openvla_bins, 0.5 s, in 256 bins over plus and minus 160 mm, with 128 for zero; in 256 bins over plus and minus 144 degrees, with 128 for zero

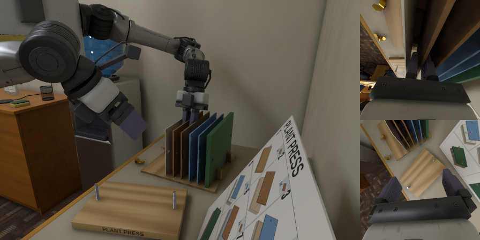R -114 3 453, 45 61 65, 67 26 -70, 94. L 31 12 738, -13 99 8, 90 15 -42, 13. Base. Camera 392, 0 -95 -32

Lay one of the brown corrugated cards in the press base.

128 128 128 128 128 128 255 128 128 128 128 128 128 0 128 128 128
